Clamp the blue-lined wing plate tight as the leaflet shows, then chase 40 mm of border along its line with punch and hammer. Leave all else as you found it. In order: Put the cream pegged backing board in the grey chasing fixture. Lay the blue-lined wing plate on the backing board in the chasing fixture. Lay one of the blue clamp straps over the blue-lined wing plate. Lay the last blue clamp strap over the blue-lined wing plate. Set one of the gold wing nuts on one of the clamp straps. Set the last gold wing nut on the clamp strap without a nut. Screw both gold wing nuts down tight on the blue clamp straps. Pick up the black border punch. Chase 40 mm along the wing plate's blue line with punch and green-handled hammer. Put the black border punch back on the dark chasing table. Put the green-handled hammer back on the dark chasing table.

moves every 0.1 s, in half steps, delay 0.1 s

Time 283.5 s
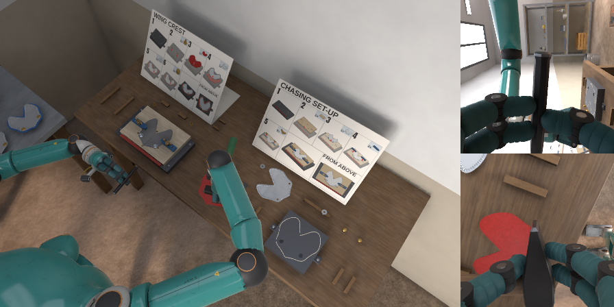C562 R487784361500600500472500404016t500483645i512514646m488519646e505720288 L415756363581492442508600496004t500512629i512491630m488491630e298760370

R487498538506476479500 L513510608421462531500
R475496574512454459500 L505516612421462527500
R461490594515446450500 L495524616419462524500
R452480599518446449500 L487530615418464521500
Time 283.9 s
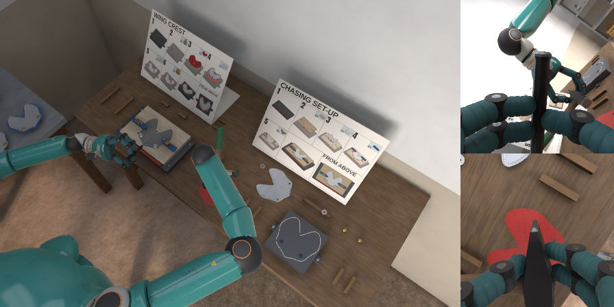C562 R484784372520598508496509401016t500483645i512514646m488519646e502721296 L417759388596487475495580440004t500512629i512491630m488491630e295759370

R441470599522446451500 L479534612416464516500
R430460599524446451500 L473540612416462512500
R420454593525450454500e445486569 L463546610417460508500
R413448584524454456500 L459552598423464504500
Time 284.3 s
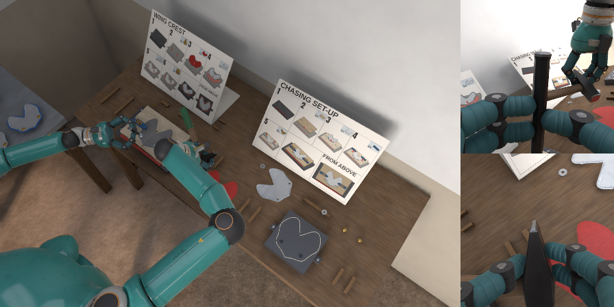C562 R471777394545582536540517410016t500483645i512514646m488519647e492721313 L413767415599494509511528405004t500512629i512491630m488491630e293757370

R408442573525458458500 L471558557452478502500
R406440564526460463500 L491564518482492502500
R403438554527464465500 L500556500
R398436546528466468500 L501544498
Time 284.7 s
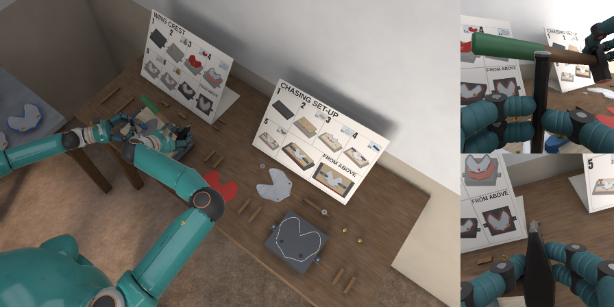C562 R451764411552557564570515430016t500483645i512514646m488519647e480718325 L408781426597500524524499403004t500512629i512491630m488491630e293759369

R395434536527468470500t500531483m500473488 L500526500502498501500
R395434527526468472500
R394432518527470474500
R391434509527472476500e445470524
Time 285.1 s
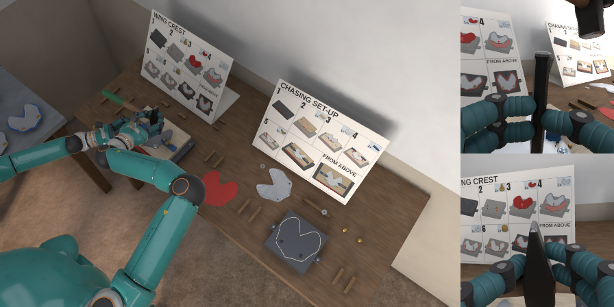C562 R428750418544530585587509452016t500483645i512514646m488519647e468714333 L408785426597500525525499403004t500512629i512491630m488491630e295763367

R390434500529472477500e437452518
R402438493527476481500e441454513
R440460493515486489500
R482492497504494495500
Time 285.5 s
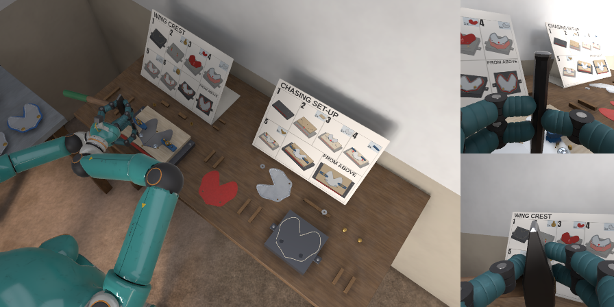C562 R405735418529506595596502470016t500483645i512514646m488519646e455705337 L408785426597500525525500403004t500512629i512491630m488491630e295763367

hold
hold
hold
hold
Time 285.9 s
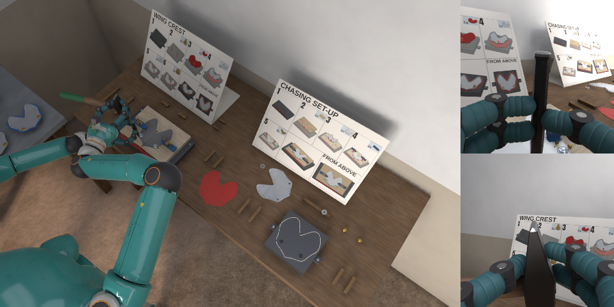C562 R405735418528505596596501472016t500483645i512514646m488519647e454705338 L408785426597500525525500403004t500512629i512491630m488491630e295763368

L501502498
L501506498
L502510501501502498500
L502510501
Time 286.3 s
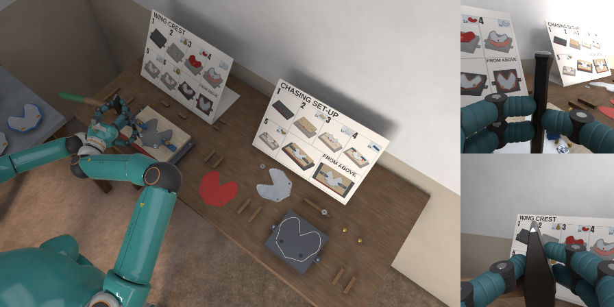C562 R405735418528505596596501472016t500483645i512514646m488519647e454705338 L408786426597500524524500403004t500512629i512491630m488491630e295763367

L503510499
L503510499
L502510501
L500510500
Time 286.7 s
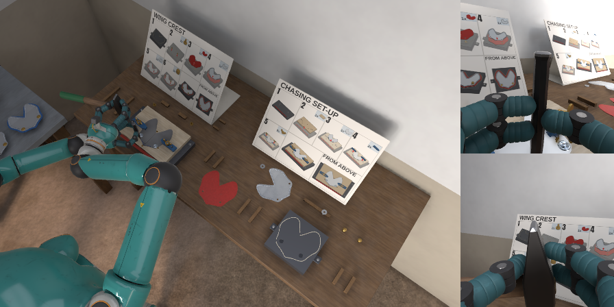C562 R405735418528505596596501472016t500483645i512514646m488519647e454705338 L408789426597499524524500403004t500512629i512491630m488491630e296765367

L500508500
L500506500
L501506498500502500500
L501506498
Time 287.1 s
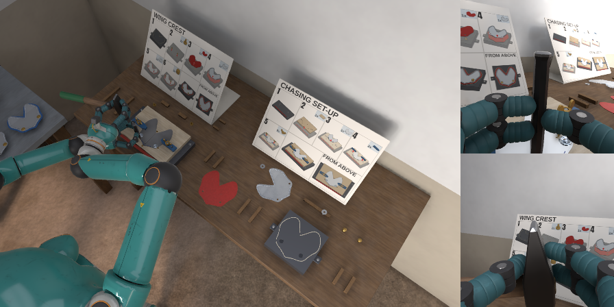C562 R405735418528505596596501472016t500483645i512514646m488519647e454705338 L408790426597499524524500403004t500512629i512491630m488491630e297766367

L502504501
L500506500
L500506500
L500508500
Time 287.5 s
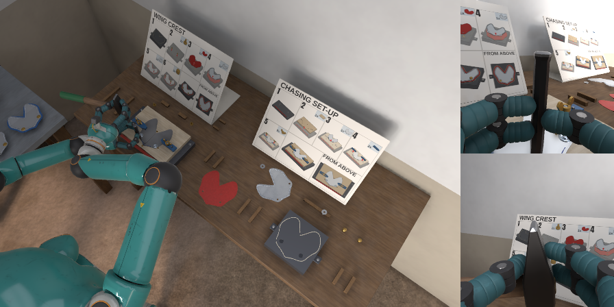C562 R405735418528505596596501472016t500483645i512514646m488519647e454705338 L409792426597499523523500403004t500512629i512491630m488491630e298766367

L500508500
L500500500
hold
hold
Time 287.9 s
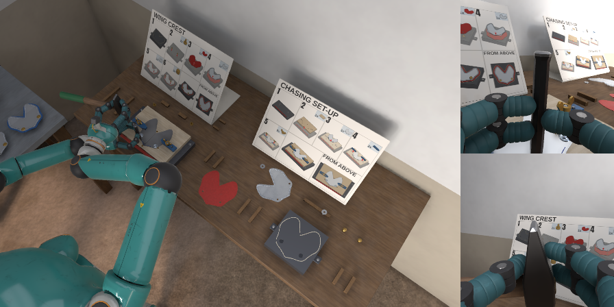C562 R405736418528505596596501472016t500483645i512514646m488519647e454705338 L409792426597499523523500403004t500512629i512491630m488491630e299766367

hold
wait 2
L500504500
L501508498
hold
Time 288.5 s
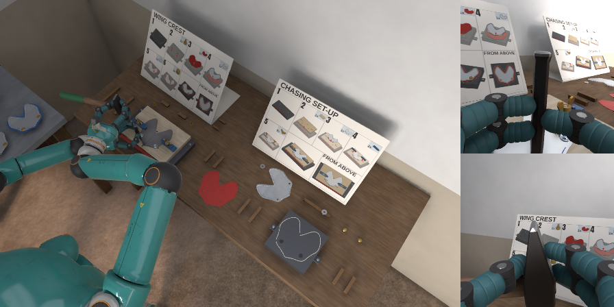C562 R405735418528505596596501472016t500483645i512514646m488519647e454705338 L409792426597499523523500403004t500512629i512491630m488491630e299766367

L498510499
hold
hold
R503522508
R505544515
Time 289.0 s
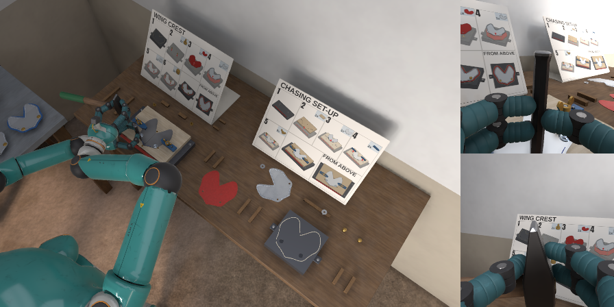C562 R405735418528505596596501472016t500483645i512514646m488519647e454705338 L409792426597499523523500403004t500512629i512491630m488491630e299767367

R507556520
R505550519500502500500
R506552517
R504548517
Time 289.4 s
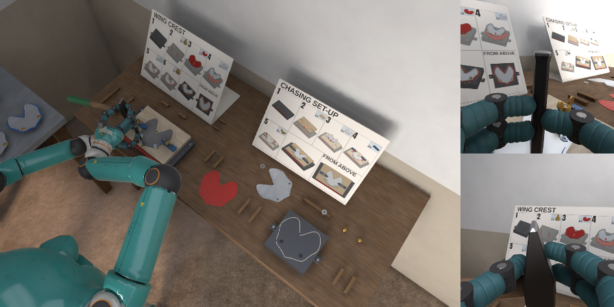C562 R406747422529505596596500471016t500483645i512514646m488519647e452712340 L409792426597499523523500403004t500512629i512491630m488491630e299767367

R504530510
hold
hold
hold
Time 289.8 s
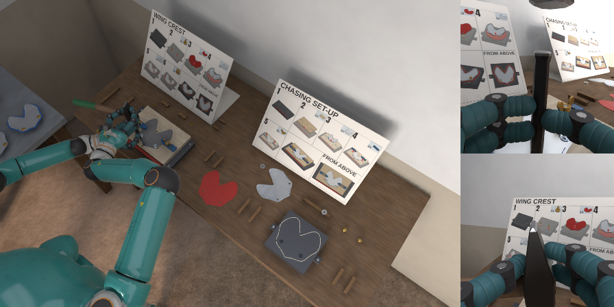C562 R407754424529505595596500471016t500483645i512514646m488519647e451717341 L409792426597499523523500403004t500512629i512491630m488491630e299767367

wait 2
R501500503
R501504503501500503500
R499508502
R499508502
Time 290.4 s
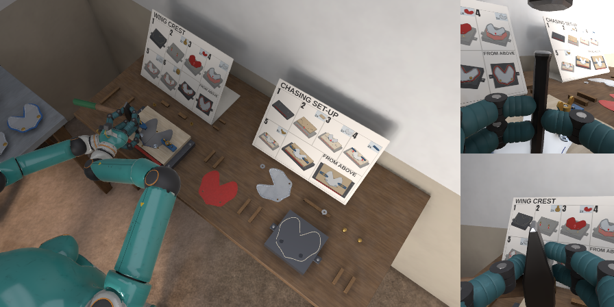C562 R407754425529505595596501471016t500483645i512514646m488519647e451717341 L409792426597499523523500403004t500512629i512491630m488491630e299767367

R500508504502500501500
R500508504
R499508502501500503500
R499508502
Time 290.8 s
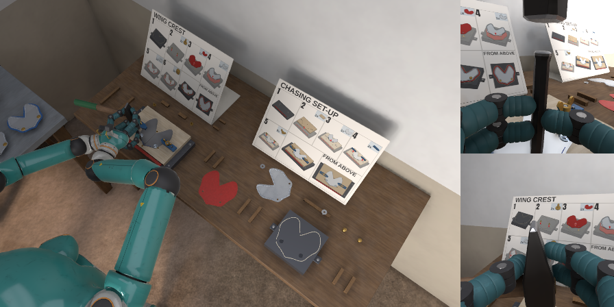C562 R407756425529505596596502471016t500483645i512514646m488519647e450719341 L409792426597499523523500403004t500512629i512491630m488491630e299767367

R499508502
R501508503502500501500
R501508503t500531484m500472487
R501508503
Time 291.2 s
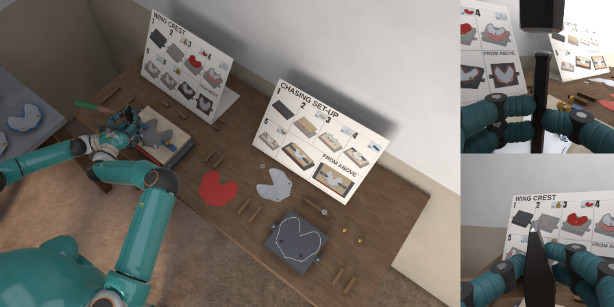C562 R407758426529504596596503471016t500483645i512514646m488519647e450721341 L409792426597499523523500403004t500512629i512491630m488491630e299767367

R499508502501500503500
R499508502
R499506502
R500506500
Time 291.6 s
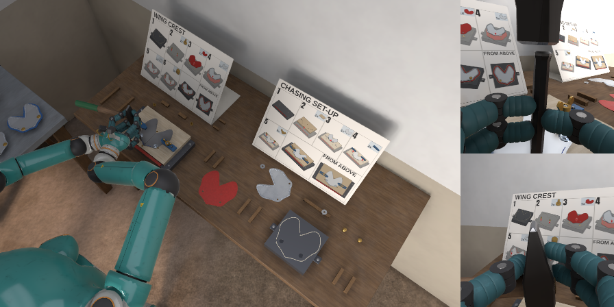C562 R406760426529504596595504471016t500483645i512514646m488519646e449722342 L409792426597499523523500403004t500512629i512491630m488491630e299767367

R500508500500500500500 Lt500485490i500515490
R500508500
R500508500
R500500500 L500500500
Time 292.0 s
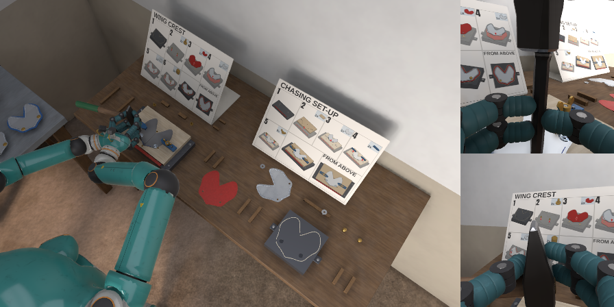C562 R406762426529503596595504471016t500483645i512514646m488519646e449723342 L409792426597499523523500403004t500512629i512491630m488491630e299767367

hold
hold
hold
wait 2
R500454496505500498500
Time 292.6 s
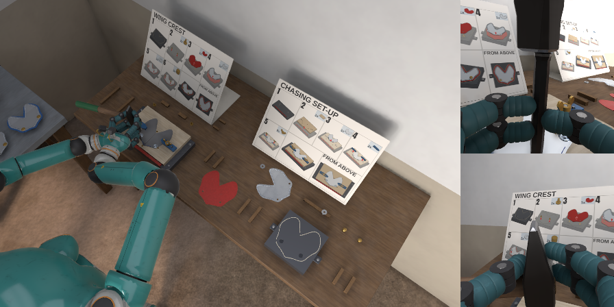C562 R406761426529504596595504471016t500483645i512514646m488519646e449723342 L409792426597499523523500403004t500512629i512491630m488491630e298766367

R499410491510500497500
R497388490512500496500
R496404488510500497500
R498438493507500498500
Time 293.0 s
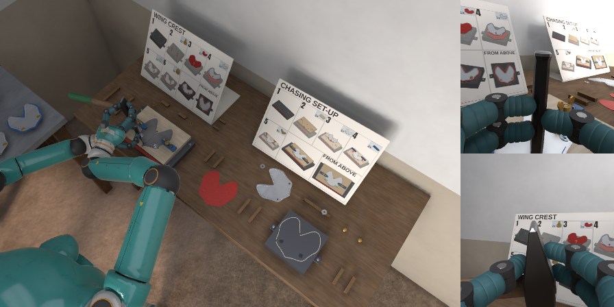C562 R406743424529497596596503471016t500483645i512514646m488519646e451714341 L409792426597499523523500403004t500512629i512491630m488491630e298766367

hold
hold
hold
L500490500
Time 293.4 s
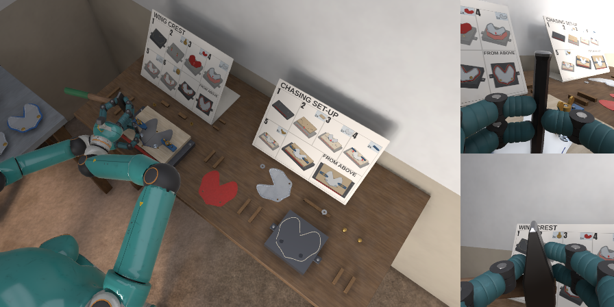C562 R406738423529495596596504471016t500483645i512514646m488519646e452710340 L409792426597499523523500403004t500512629i512491630m488491630e298766367

L500482500
L500486500
L503500499
L503514499
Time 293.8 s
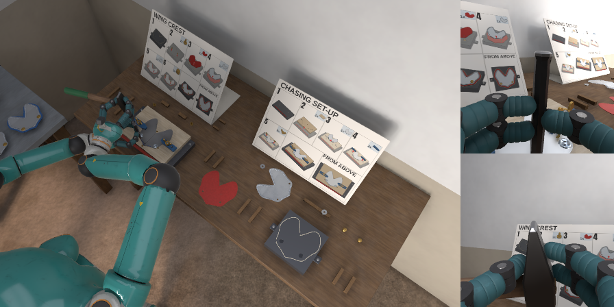C562 R406738423529495596596504471016t500483645i512514646m488519646e452710340 L409789426597499523523500403004t500512629i512491630m488491630e298765367

L501524498
L498520499
hold
hold
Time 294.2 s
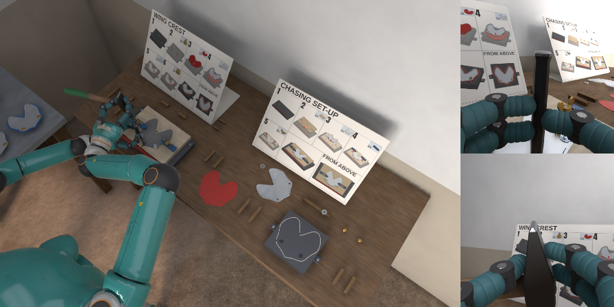C562 R406738423529495596596504471016t500483645i512514646m488519646e452710340 L409792426597499523523500403004t500512629i512491630m488491630e299767367

hold
R501498498504500500500 L500510500
R501522498507500498500
R503642508492500503500 L498512499
R506722513480500507500
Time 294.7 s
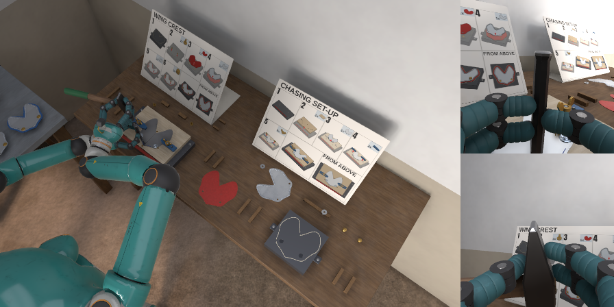C562 R406740423529492595596504471016t500483645i512514646m488519646e451712340 L409792426597499523523500403004t500512629i512491630m488491630e299767367

R501544503497500501500
R496362488510500496500t500533482m500473489
R501466498503500499500
R503648508483500506500
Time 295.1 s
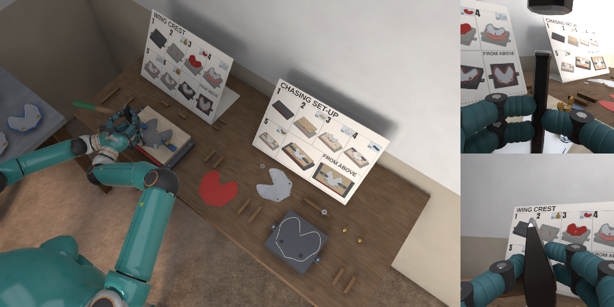C562 R406750424529494595596504471017t500483646i512514646m488519647e450718341 L409792426597499523523500403004t500512629i512491630m488491630e299767367

R501548503495500502500
R497336492515500495500 L500510500
R497324492519500495500
R498422493
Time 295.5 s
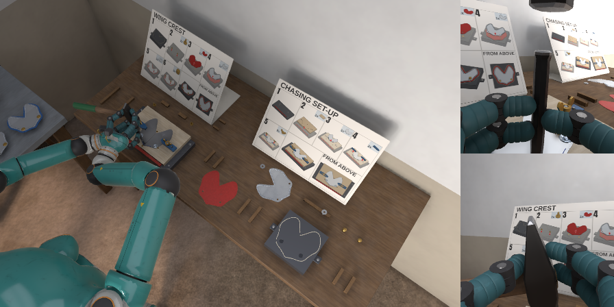C562 R406748424529494595596504471018t500483646i512515646m488520647e451717341 L409792426597499522522500403004t500512629i512491630m488491629e299767367

hold
hold
hold
hold
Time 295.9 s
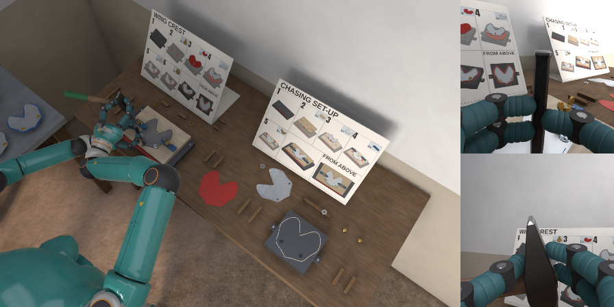C562 R406739423529491595596504471018t500483646i512515646m488520647e452712340 L409792426597499523523500403004t500512629i512491630m488491630e299767367

hold
R499498502 L500510500500500500500
hold
L498510499t500485492
hold
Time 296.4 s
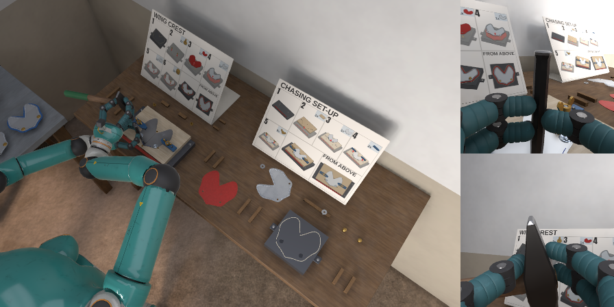C562 R406738423529490595596504471018t500483646i512515646m488520647e451712340 L409792426597499522522500403004t500512629i512491630m488491630e299767367

hold
R501504503502500505500
R502530505500500511500 L500512500
R504648512487500512500
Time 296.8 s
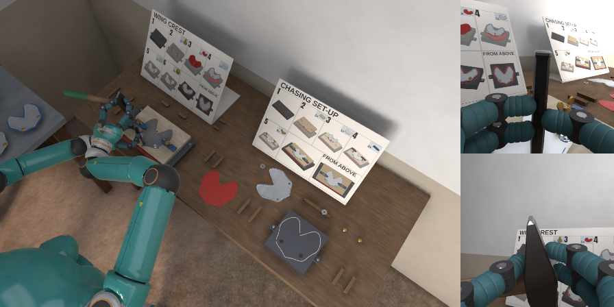C562 R406739423530490595595507471018t500483646i512515646m488520647e451712340 L409792426597499522522500403004t500512629i512491630m488491630e299767367

R504724512477500510500
R501550503495500502500
R498366488510500496500 L498512499
R500470500503500499500e500476500
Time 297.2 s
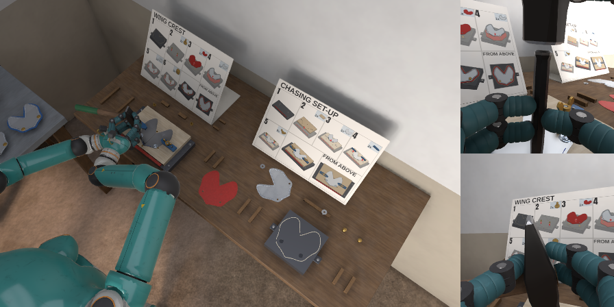C562 R406757424530497595595509470018t500483646i512515646m488521647e449726342 L409792426597498522522500403004t500512629i512491630m488491630e300767367

R502648507483500504500
R501546503496500500500
R499364491510500497500
R502468501504500500500
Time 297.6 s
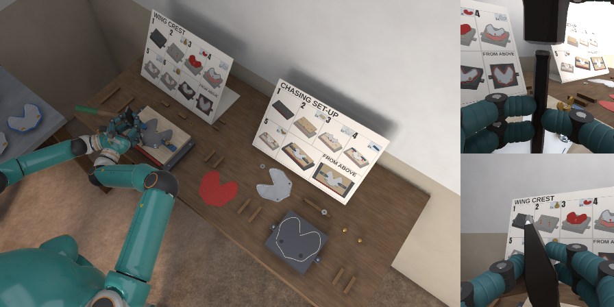C562 R406757424530497595595509470018t500483646i512515646m488521648e449725342 L409792426597498522522500402004t500512629i512491630m488491630e300767367

R502646507485500505500
R499548502496500500500
R499364491510500496500
R502468501503500499500
